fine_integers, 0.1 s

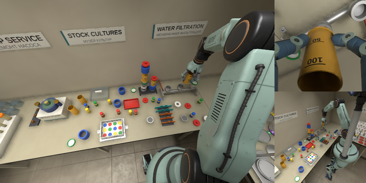R 485 -238 226, 0 1 -100, 87 49 1, 39, tips 0 -27 147, 24 14 147, -25 14 146. Base. Head -9 54. Camera 42 199 769, 58 -9 -81, -15 -99 0
48486,-23763,22601,-15900,-27060,-148,3901,0,-2719,14673,2357,1365,14659,-2459,1358,14626,0,0,0,-1500,9500

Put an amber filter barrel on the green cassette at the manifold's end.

49829,-28703,23292,-16330,-26860,-17,2401,0,-1907,14392,1541,777,14350,-1733,904,14339,0,-2,0,-1493,9500
